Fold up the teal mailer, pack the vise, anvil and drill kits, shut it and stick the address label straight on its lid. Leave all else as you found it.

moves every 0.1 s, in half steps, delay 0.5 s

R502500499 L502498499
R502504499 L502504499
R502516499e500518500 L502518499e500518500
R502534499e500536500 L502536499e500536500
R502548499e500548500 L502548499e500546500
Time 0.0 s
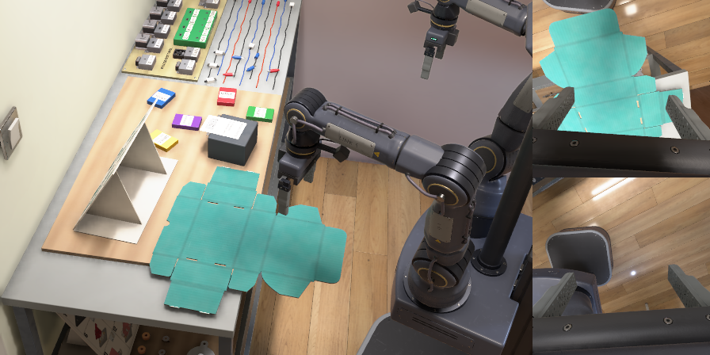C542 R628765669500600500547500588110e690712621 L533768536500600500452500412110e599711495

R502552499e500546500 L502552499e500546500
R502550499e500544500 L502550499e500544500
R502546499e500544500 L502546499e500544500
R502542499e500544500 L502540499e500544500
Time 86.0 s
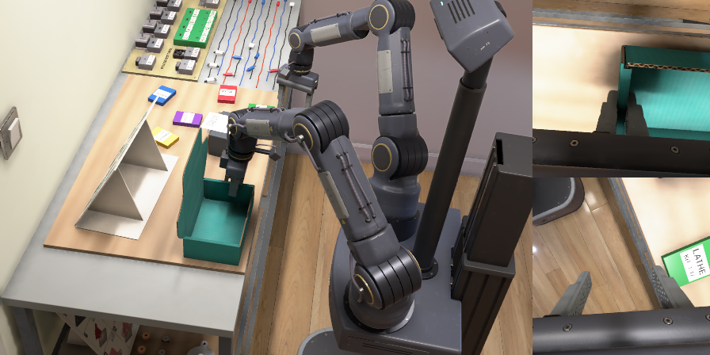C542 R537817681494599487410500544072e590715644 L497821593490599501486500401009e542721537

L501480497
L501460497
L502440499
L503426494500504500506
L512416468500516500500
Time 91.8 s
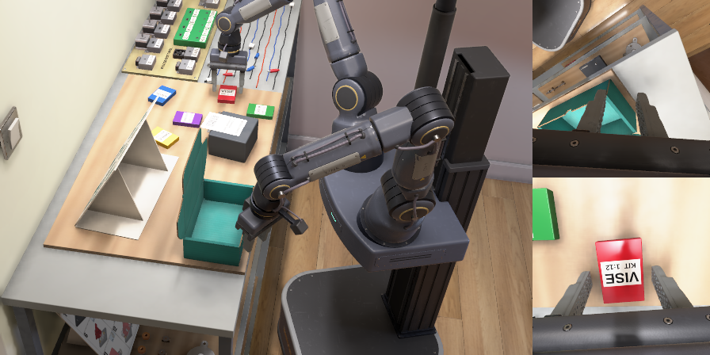C542 R488827714499599486400500506069e546719704 L511790521488598516431503428036e590704529

hold
R502498499500500500497
hold
R500498500500500500497
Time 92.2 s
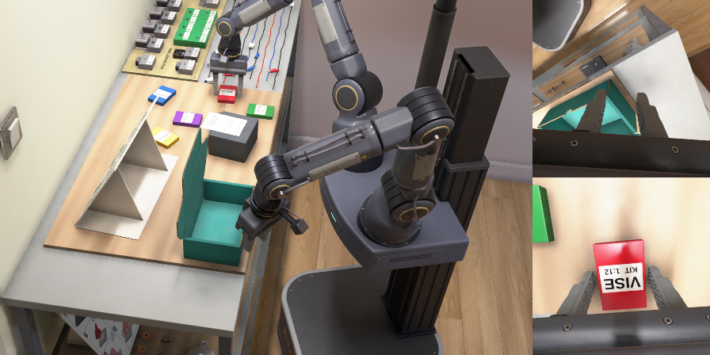C542 R488829714499599486400500506063e545720704 L511790521488598516431503428036e590704529

R501494502
R502468503500500500497
R502444503
R501452502
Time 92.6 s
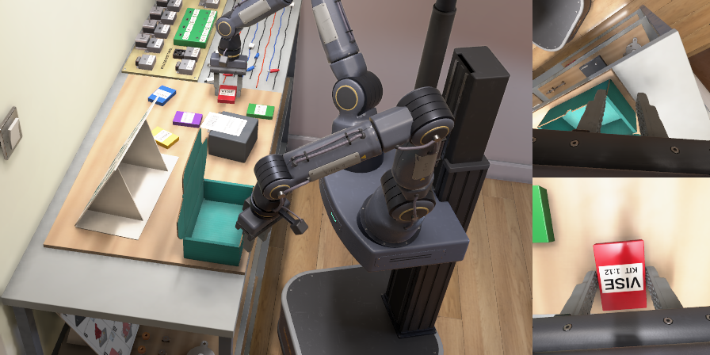C542 R488829714499599486400500506057e545720704 L511790521488598516431503428036e590704529

R503478501
hold
hold
hold
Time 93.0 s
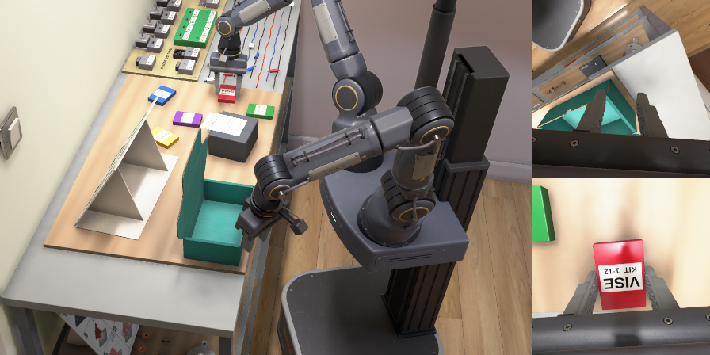C542 R488827715500599486400501506053e546719704 L511790521488598516431503428036e590704529

hold
R507454475
R513412446
R519408416
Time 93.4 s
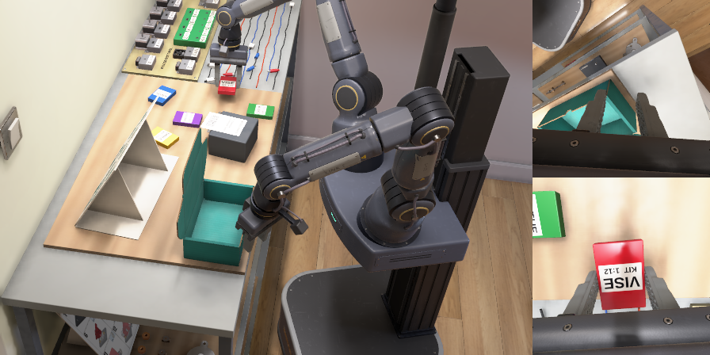C542 R488821715499599486400500506053e548717702 L511790521488598516431503428036e590704529

R523436395
R525462382500502500500
R525476375
R526486372500502500500
R524492373
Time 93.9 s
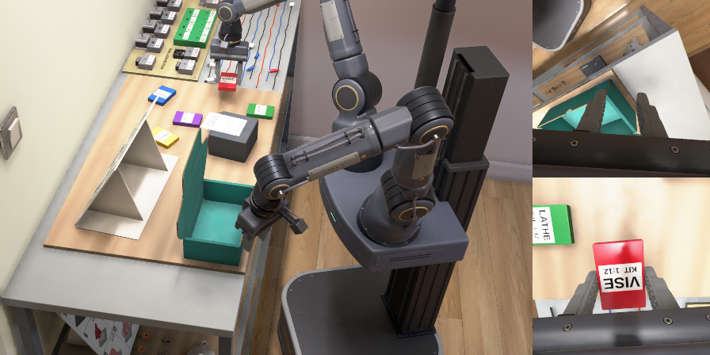C542 R489813710499599486400500506053e553713699 L511790521488598516431503428036e590704529

R523496374497502499500
R522500373
R520502374498504501500
R520502374
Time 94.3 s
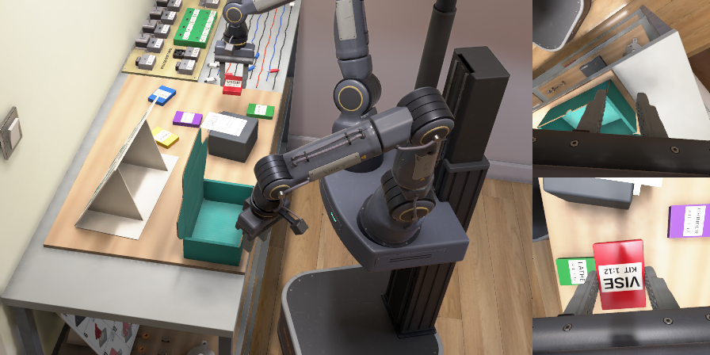C542 R493803687499599487400500508053e562706691 L511790521488598516431503428036e590704529

R520500374
R519500372499502498500
R514502370
R505502371500504500500
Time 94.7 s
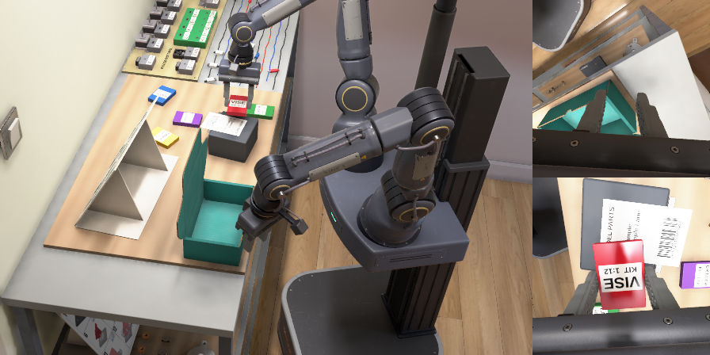C542 R498803660499599486400500509053e563705689 L511790521488598516431503428036e590704529

R496502371
R491500371498502501500
R489502372498502501500
R488502373e433530419
